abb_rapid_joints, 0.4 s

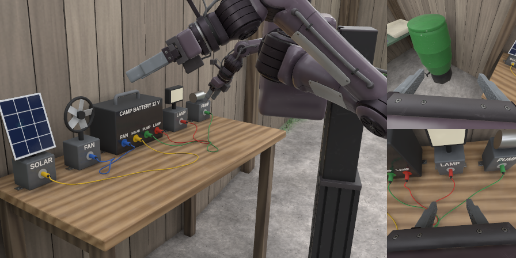R joints 88 107 -103 104 -42 -12 -78, 426 -586 187, 52 -18 -83, -33 -94 0, 60. L joints 107 139 -55 141 -72 7 -75, 309 506 496, 82 28 -50, 25 -96 -14, 110. Torso joints 781. Base. Camera 11 1209 635, 25 -92 -31, -96 -27 2
T_ROB_R: MoveAbsJ [87.6,106.8,-103.2,104.2,-41.9,-11.5,-78.3], vmax, fine, tool0;
T_ROB_R: g_MoveTo 59.6;
T_ROB_L: MoveAbsJ [106.7,139.4,-54.6,140.6,-72.4,6.5,-74.9], vmax, fine, tool0;
T_ROB_L: g_MoveTo 110.0;
Set_torso [781.3];
Set_base [0.0,0.0,0.0];

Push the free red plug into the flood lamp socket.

Stop;
